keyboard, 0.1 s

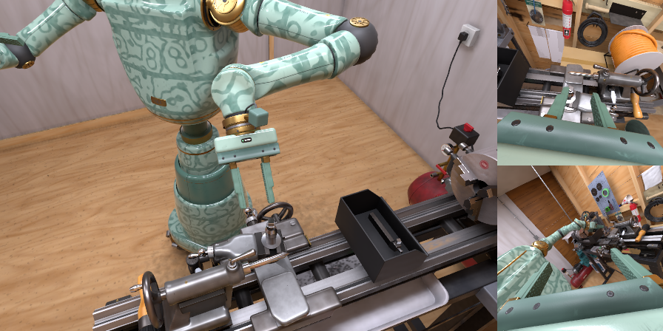R -546 312 641, 97 7 -25, -26 38 -89, 110. L -11 461 363, 15 67 -73, -98 0 -21, 41. Camera 625, -4 72 70, 100 5 0

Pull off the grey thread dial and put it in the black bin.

L> a22 f9 w4
